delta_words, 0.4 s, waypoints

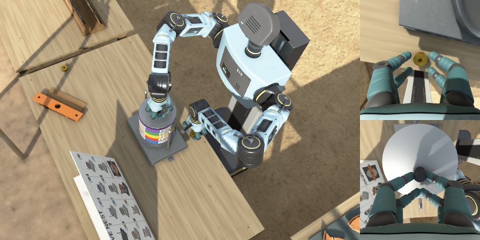R 10 1205 662, 4 100 3, 87 -5 49, 17, tips 18 -16 130, 19 17 130, -19 6 126, -19 -5 126. L 172 1418 685, 1 100 0, -66 0 75, 32, tips 19 24 131, 19 -24 131, -19 -24 131, -19 24 131. Base. Camera 1458, 7 88 46, 100 -8 0

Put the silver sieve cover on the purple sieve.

R left 2 down 8 near 1 tipnear 1 tipleft 1 close 15t500514495i500476489m500490495r500510495 L right 1 down 19 tipaway 0t500500499i500500500m500500500r500500499 B500500500
